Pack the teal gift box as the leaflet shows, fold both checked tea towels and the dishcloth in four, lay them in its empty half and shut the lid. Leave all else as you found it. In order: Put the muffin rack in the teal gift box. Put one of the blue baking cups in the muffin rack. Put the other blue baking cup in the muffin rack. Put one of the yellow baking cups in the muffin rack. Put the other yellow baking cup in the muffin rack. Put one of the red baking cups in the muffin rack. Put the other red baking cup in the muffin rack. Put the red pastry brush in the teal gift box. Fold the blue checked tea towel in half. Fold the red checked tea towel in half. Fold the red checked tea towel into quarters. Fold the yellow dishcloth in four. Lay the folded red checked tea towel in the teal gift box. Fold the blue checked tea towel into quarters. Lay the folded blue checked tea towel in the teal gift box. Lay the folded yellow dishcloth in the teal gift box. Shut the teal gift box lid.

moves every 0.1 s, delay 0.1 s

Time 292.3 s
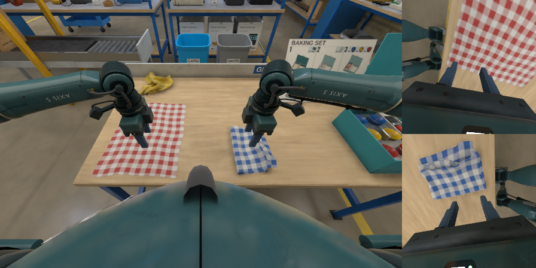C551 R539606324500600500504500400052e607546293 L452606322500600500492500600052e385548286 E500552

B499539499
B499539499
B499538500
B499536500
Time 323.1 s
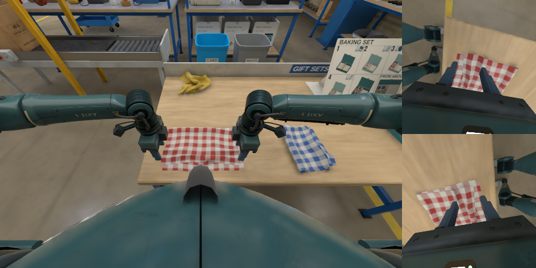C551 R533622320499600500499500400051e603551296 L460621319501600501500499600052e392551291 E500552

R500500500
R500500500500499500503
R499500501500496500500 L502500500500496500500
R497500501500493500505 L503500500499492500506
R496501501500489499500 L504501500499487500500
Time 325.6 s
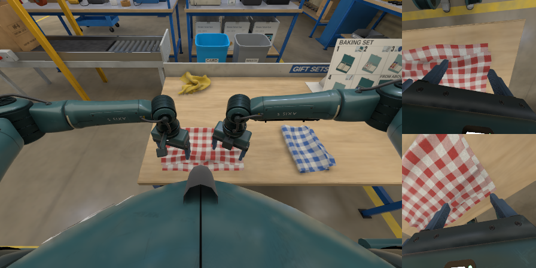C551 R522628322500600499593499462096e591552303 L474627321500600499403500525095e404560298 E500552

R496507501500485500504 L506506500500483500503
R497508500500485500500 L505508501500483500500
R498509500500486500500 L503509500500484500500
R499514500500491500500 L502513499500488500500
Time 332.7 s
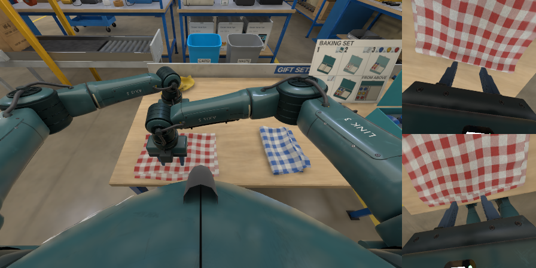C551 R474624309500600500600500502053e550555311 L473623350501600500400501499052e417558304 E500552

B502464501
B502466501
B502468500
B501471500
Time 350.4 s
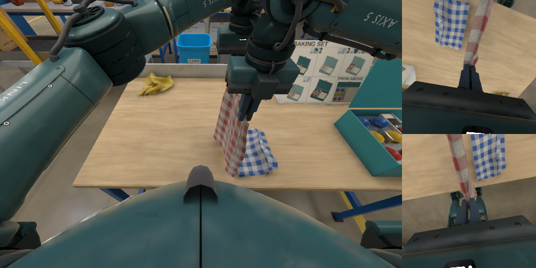C551 R523568310497600500600503504006e597529300 L521568351498600500400498496002e464528307 E500552

hold
hold
hold
hold
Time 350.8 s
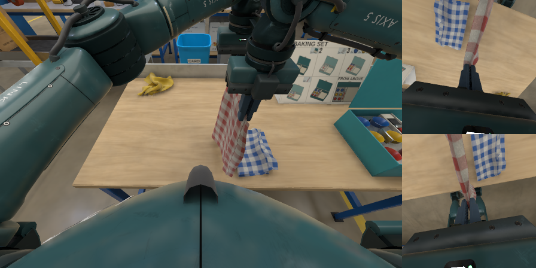C551 R523568310497600500600503504006e597529300 L521568351498600500400498496002e464528307 E500552

hold
hold
hold
hold
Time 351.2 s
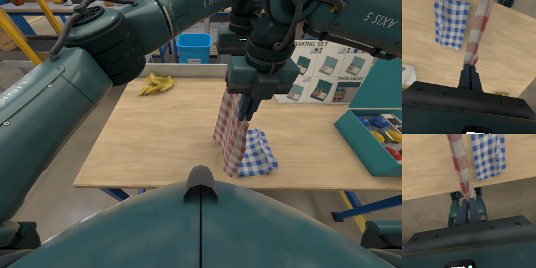C551 R523568310497600500600503504006e597529300 L521568351498600500400498496002e464528307 E500552

hold
hold
hold
hold
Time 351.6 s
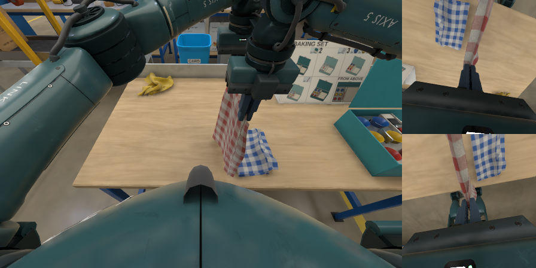C551 R523568310497600500600503504006e597529300 L521568351498600500400498496002e464528307 E500552

hold
hold
hold
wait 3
R496503501 L496504501
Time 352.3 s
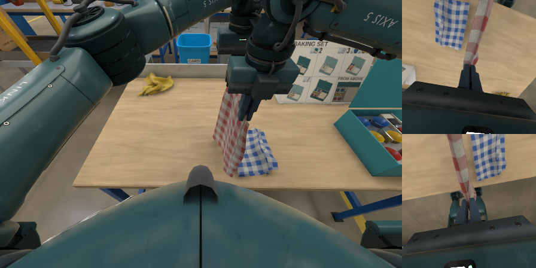C551 R523568310497600500600503504006e597529300 L521568351498600500400498496002e464528307 E500552

R491508503 L491508502
R485511504 L485511503
R482511504 L481511504
R479510504 L479511503
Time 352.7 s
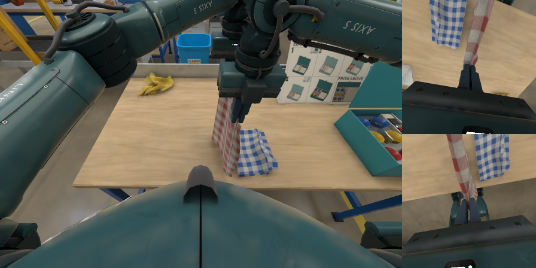C551 R518572311497600499600503504006e594530302 L516572352498600500400498496002e459530308 E500552

R477509503 L478509503
R477509502 L477509503
R477509502 L477509502500500500500
R478510502e480501508 L478510501
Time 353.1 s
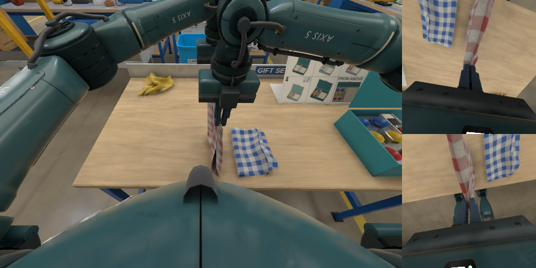C551 R507576312498600499600502504006e583532307 L505576353499600500400499497002e446534310 E500552

R479511501e480501507 L479511501
R479512501e482503506 L479513501
R480514501 L480513501
R480514501 L480513501
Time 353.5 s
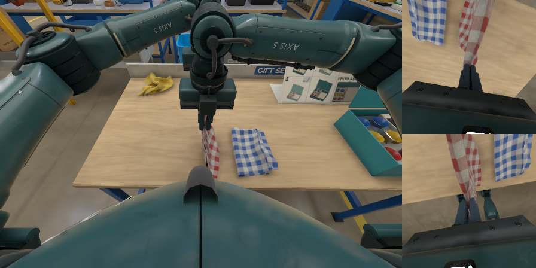C551 R499581313498600499600502504006e576532309 L497581354499600500400499497002e438536311 E500552

R481514500 L480514500
R481514499 L481515500
R480514499 L481515500
R481515499 L481515499
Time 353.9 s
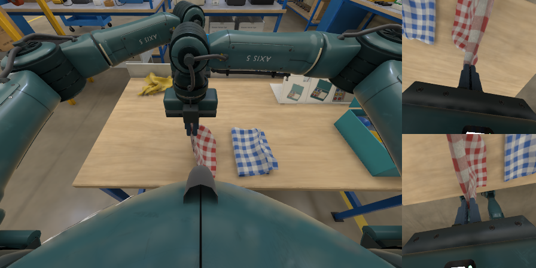C551 R490588313498600500600502504006e566536312 L488588354499600500400499497002e428541309 E500552

R481516500 L481515499
R481516500 L481516500
R482516500 L481516500
R482516499 L482515499
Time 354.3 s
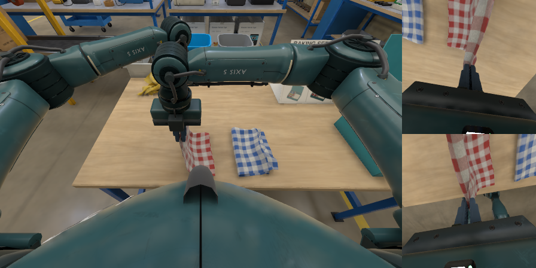C551 R483594312498600500600502504006e560539312 L480594353499600500400499497002e422544308 E500552

R482515499 L482516499
R482516499 L482516500
R482516500 L482516500
R482516500 L482516499
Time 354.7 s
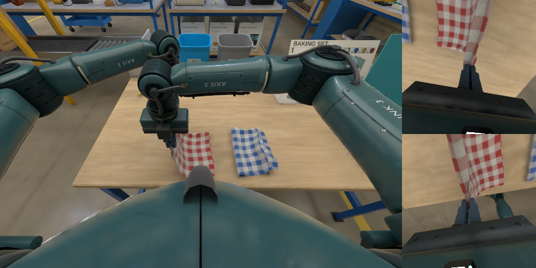C551 R475601312498600500600502504006e552542312 L473601353499600500400499497002e415547306 E500552

R482517499 L482516499
R482517499 L482517500
R483515500 L483516500
R487512500 L487513500
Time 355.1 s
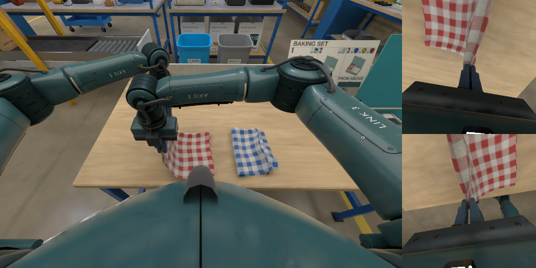C551 R467608312498600500600502504006e544546311 L465608352499600500400499497002e410550303 E500552

R490509499 L491509499
L495504499
hold
hold
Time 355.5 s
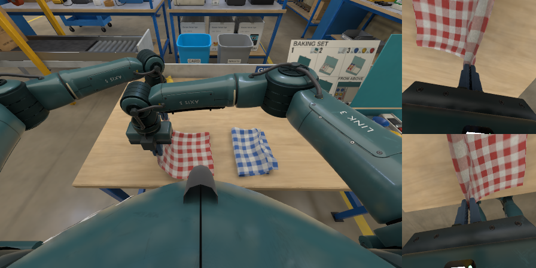C551 R463612311498600500600502504006e539548310 L461612352499600500400499497002e407552301 E500552

hold
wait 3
L501499501
hold
L500500500
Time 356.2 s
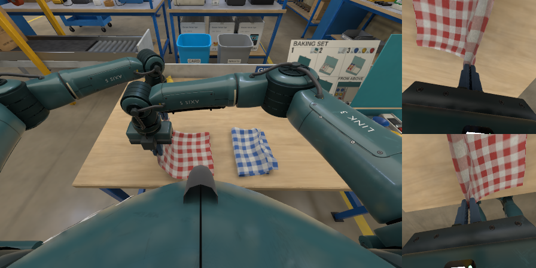C551 R463612311498600500600502504006e540548310 L461611352499600500400499497002e407552301 E500552

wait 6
R504502500 L504502500
R509505499 L510504499
R515507499500501500500 L515506499
R518508499 L518508499
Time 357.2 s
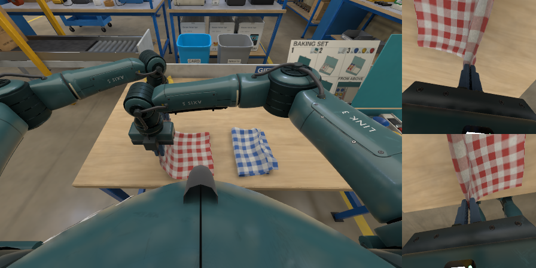C551 R465613311498600500600502504006e541549311 L463612352499600500400499497002e408553302 E500552

R519509499 L519510499
R518510499 L519510499
R518510500499500500500 L518510499501500500500
R519511500 L518511499
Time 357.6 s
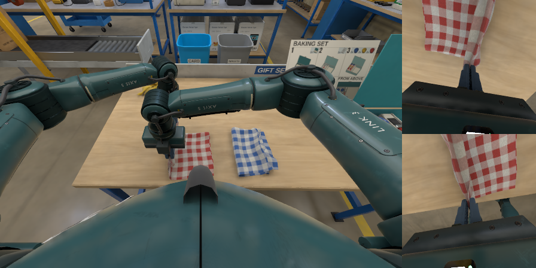C551 R473616311497600500600503503006e549550312 L471616352499600500400499497002e414555304 E500552

R518511499 L518511500
R517511499 L518511500
R518511500 L518512499
R518512500 L518512499
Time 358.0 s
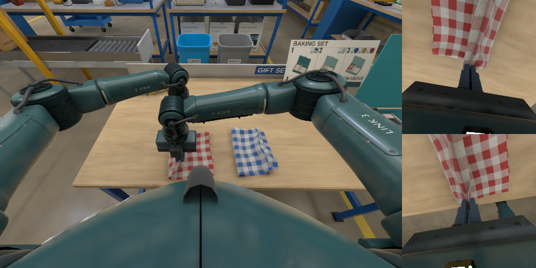C551 R482622311497600499600503503006e558553312 L480622352498600500400498497002e422558306 E500552

R519512500 L519511500
R521511500 L521511500
R522511499 L521511499
R520512499 L520512499
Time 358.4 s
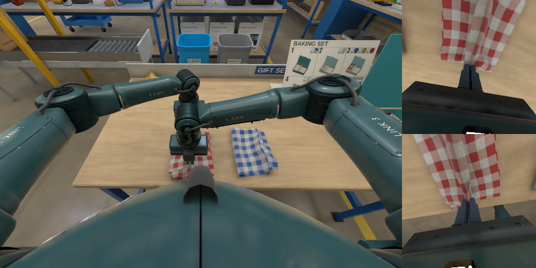C551 R491627311497600499600503503006e567555311 L489627352498600500400498497002e431561307 E500552

R516513500 L517513500
R512513500 L512514500
R504515500 L503515500
R497516500 L497515500500499500500
